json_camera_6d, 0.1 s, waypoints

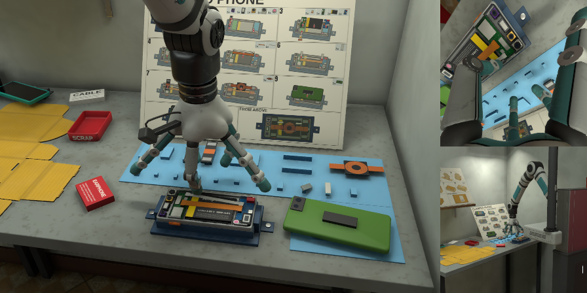R -27 43 713, 4 82 57, 25 -56 79, 75, tips 0 -44 146, 113 -37 129, 27 37 147, -27 37 146, -113 -36 129. Base. Camera 485, -4 -82 -57
{"arm": {"position": [-0.027, 0.043, 0.713], "rotation": [-0.968, -0.108, 0.225, 0.247, -0.559, 0.792], "gripper": 0.075, "thumb": [0.000, -0.044, 0.146], "index": [0.113, -0.037, 0.129], "middle": [0.027, 0.037, 0.147], "ring": [-0.027, 0.037, 0.146], "little": [-0.113, -0.036, 0.129]}, "base": [0.000, 0.000, 0.000]}

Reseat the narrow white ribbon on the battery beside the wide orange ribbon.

{"arm": {"position": [-0.027, 0.044, 0.713], "rotation": [-0.965, -0.115, 0.235, 0.259, -0.557, 0.789], "gripper": 0.075, "thumb": [0.000, -0.047, 0.147], "index": [0.113, -0.036, 0.129], "middle": [0.027, 0.037, 0.147], "ring": [-0.026, 0.037, 0.146], "little": [-0.113, -0.036, 0.129]}, "base": [0.000, 0.000, 0.000]}
